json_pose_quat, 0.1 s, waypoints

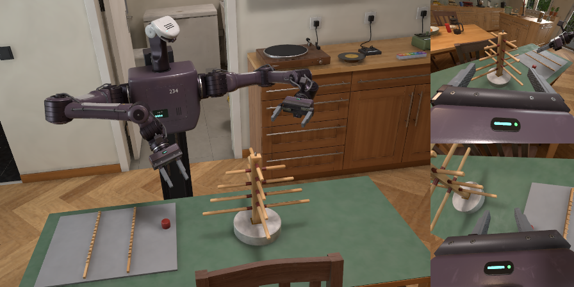R 523 -14 961, 65 31 -70, 28 -95 -17, 50. L 430 428 1080, 70 -68 -23, -69 -72 0, 110. Base. Camera 1688 -64 1732, -87 14 -48, 20 98 -7
{"right": {"position": [0.523, -0.014, 0.961], "rotation": [0.132, -0.916, -0.099, -0.367], "gripper": 0.050}, "left": {"position": [0.430, 0.428, 1.080], "rotation": [0.233, 0.727, -0.292, 0.575], "gripper": 0.110}, "base": [0.000, 0.000, 0.000]}

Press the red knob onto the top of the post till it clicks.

{"right": {"position": [0.515, -0.082, 0.851], "rotation": [0.066, -0.907, -0.157, -0.386]}, "left": {"rotation": [0.230, 0.727, -0.295, 0.576]}, "base": [0.000, 0.000, -0.001]}
